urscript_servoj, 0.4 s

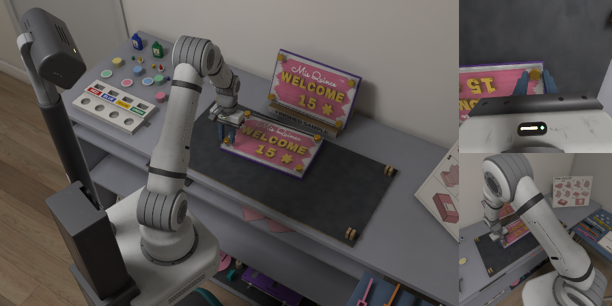R joints -32 43 104 1 41 9, 483 268 55, -12 -7 -99, -39 92 -2, 30. Torso joints 533. Base. Camera -318 -828 1487, 40 54 -74, 77 -63 -5
servoj([-0.5609, 0.7567, 1.8177, 0.0091, 0.7112, 0.1494])
rq_move(186)
set_torso([0.533])
set_base([0.000, 0.000, 0.0000])

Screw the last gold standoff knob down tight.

servoj([-0.5999, 0.7370, 1.8629, -0.1244, 0.6404, -0.4534])
set_base([0.000, 0.000, 0.0001])
